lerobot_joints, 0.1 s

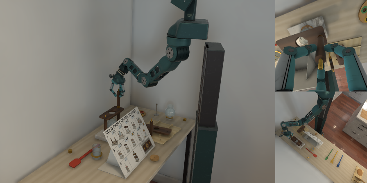R joints 49 41 67 37 -92 115, 477 -360 281, -1 -1 -100, -93 -38 1, 23, tips 0 -21 150, 16 9 151, -17 10 151. Torso joints 811. Base. Camera 82 1689 1094, 12 -93 -35, -99 -14 3
{"j1.pos": 49.1, "j2.pos": 40.5, "j3.pos": 66.8, "j4.pos": 36.8, "j5.pos": -91.8, "j6.pos": 115.2, "grip.pos": 15, "thumb_x.pos": 0.0, "thumb_y.pos": -20.9, "thumb_z.pos": 150.4, "index_x.pos": 15.8, "index_y.pos": 9.1, "index_z.pos": 150.9, "middle_x.pos": -17.2, "middle_y.pos": 9.9, "middle_z.pos": 151.0, "t1.pos": 810.6, "forward.pos": 0.0, "left.pos": 0.0, "turn_left.pos": 0.0}

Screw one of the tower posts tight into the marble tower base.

{"j1.pos": 49.6, "j2.pos": 46.7, "j3.pos": 54.5, "j4.pos": 40.5, "j5.pos": -100.9, "j6.pos": 94.6, "grip.pos": 15, "thumb_x.pos": 0.0, "thumb_y.pos": -21.5, "thumb_z.pos": 152.1, "index_x.pos": 14.8, "index_y.pos": 8.6, "index_z.pos": 151.0, "middle_x.pos": -15.8, "middle_y.pos": 9.0, "middle_z.pos": 151.0, "t1.pos": 810.5, "forward.pos": 0.0, "left.pos": 0.0, "turn_left.pos": 0.0}
